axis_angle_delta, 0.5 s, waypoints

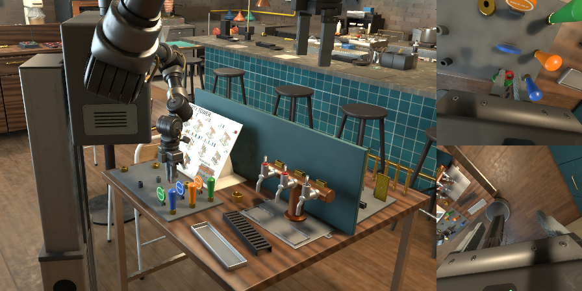R 434 -339 691, 0 0 -100, 0 -100 0, 110. L 195 365 112, 1 0 -100, 47 -88 1, 19. Base. Camera 140 -1113 817, 14 92 -36, 99 -15 2

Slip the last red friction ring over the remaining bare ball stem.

right position: 0.2 -0.1 -0.1; rotation: 0.82 0.56 0.05 0.1
left position: 16.5 -10.4 8.5; rotation: 0.68 0.73 -0.07 0.6; gripper: 1.5
base: 0.0 0.0 0.0
